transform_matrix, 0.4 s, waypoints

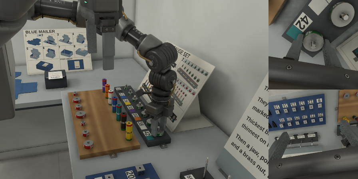R 312 -155 386, 0 0 -100, 0 100 0, 110. L 581 27 22, 0 0 -100, 91 42 0, 41. Base. Camera 172 -652 540, 37 83 -41, 92 -40 3
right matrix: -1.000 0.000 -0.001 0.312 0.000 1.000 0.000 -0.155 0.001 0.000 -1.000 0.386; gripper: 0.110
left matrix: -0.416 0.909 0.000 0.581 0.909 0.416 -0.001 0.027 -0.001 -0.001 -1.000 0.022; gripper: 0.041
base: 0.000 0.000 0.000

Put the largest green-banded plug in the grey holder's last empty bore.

right matrix: -1.000 0.000 0.000 0.311 0.000 1.000 0.000 -0.154 0.000 0.000 -1.000 0.386
left matrix: -0.418 0.908 0.003 0.580 0.908 0.418 0.000 0.026 -0.001 0.003 -1.000 0.018; gripper: 0.054
base: 0.001 0.000 0.000
